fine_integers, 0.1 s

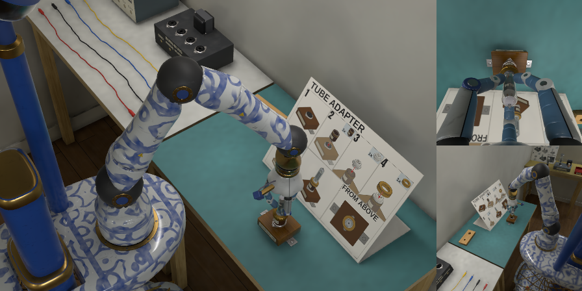R 423 -173 103, -1 0 -100, 43 90 0, 16, tips 0 -16 146, 14 8 146, -14 8 146. Base. Camera -247 -885 1423, 37 55 -75, 84 -55 0
42345,-17262,10327,-6974,-30535,-31,1628,0,-1590,14555,1412,803,14624,-1398,835,14586,0,0,0

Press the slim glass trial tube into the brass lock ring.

42348,-17260,10206,-6972,-30530,-38,1808,0,-1690,14555,1512,903,14624,-1498,934,14586,16,1,0
